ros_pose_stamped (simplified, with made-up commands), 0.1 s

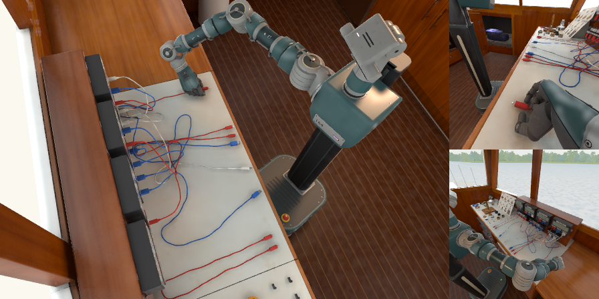R 228 -513 818, -47 25 -85, 41 91 4, 11, tips 18 28 106, 18 66 108, 6 44 75, -10 40 66, -22 39 60. Base. Camera 811 170 1985, -35 -30 -89, -76 65 8
pose: {position: {x: 0.2282, y: -0.5128, z: 0.8177}, orientation: {x: -0.199, y: -0.940, z: -0.076, w: 0.267}}
gripper: {position: 0.0115}
thumb: {thumb_x: 0.0178, thumb_y: 0.0283, thumb_z: 0.1064}
index: {index_x: 0.0176, index_y: 0.0658, index_z: 0.1079}
middle: {middle_x: 0.0063, middle_y: 0.0438, middle_z: 0.0746}
ring: {ring_x: -0.0097, ring_y: 0.0400, ring_z: 0.0659}
little: {little_x: -0.0217, little_y: 0.0394, little_z: 0.0595}
base: {forward: 0.0000, left: 0.0000, turn_left: 0.000}

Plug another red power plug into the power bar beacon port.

pose: {position: {x: 0.2290, y: -0.5118, z: 0.8168}, orientation: {x: -0.199, y: -0.940, z: -0.077, w: 0.267}}
gripper: {position: 0.0049}
thumb: {thumb_x: 0.0178, thumb_y: 0.0333, thumb_z: 0.1064}
index: {index_x: 0.0186, index_y: 0.0608, index_z: 0.1079}
middle: {middle_x: 0.0063, middle_y: 0.0441, middle_z: 0.0742}
ring: {ring_x: -0.0097, ring_y: 0.0400, ring_z: 0.0657}
little: {little_x: -0.0216, little_y: 0.0394, little_z: 0.0596}
